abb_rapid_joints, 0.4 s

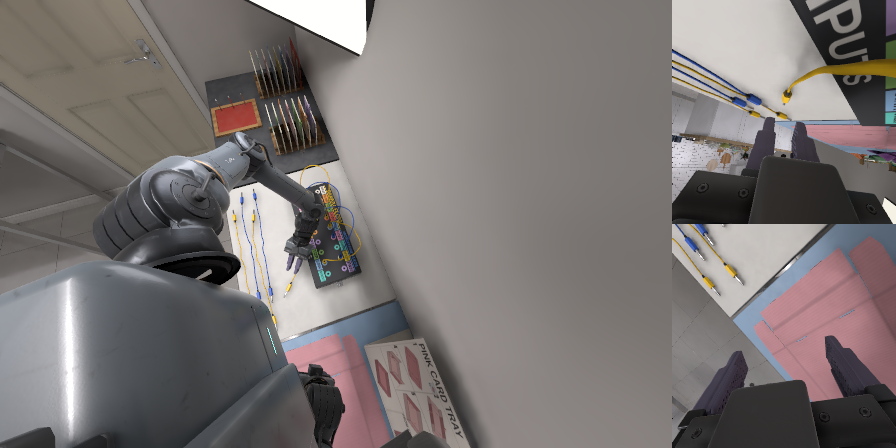R joints -48 14 -32 132 -20 -90 -1, 39 -54 228, -22 17 -96, 78 -57 -28, 94. L joints 23 53 -83 78 -62 14 142, 107 284 83, -57 -48 -67, 65 -76 0, 23. Torso joints 705. Head 64 68. Camera 185 51 993, 16 34 -93, 90 -44 0
T_ROB_R: MoveAbsJ [-48.1,14.1,-32.4,132.1,-20.3,-90.0,-0.9], vmax, fine, tool0;
T_ROB_R: g_MoveTo 94.0;
T_ROB_L: MoveAbsJ [22.8,52.8,-82.6,78.3,-61.6,14.0,142.3], vmax, fine, tool0;
T_ROB_L: g_MoveTo 22.7;
Set_torso [705.0];
Set_head [64.0,68.0];

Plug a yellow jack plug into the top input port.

T_ROB_R: MoveAbsJ [-48.2,14.0,-32.3,132.0,-20.3,-89.9,-1.1], vmax, fine, tool0;
T_ROB_L: MoveAbsJ [22.7,47.5,-84.0,68.7,-63.1,19.8,138.3], vmax, fine, tool0;
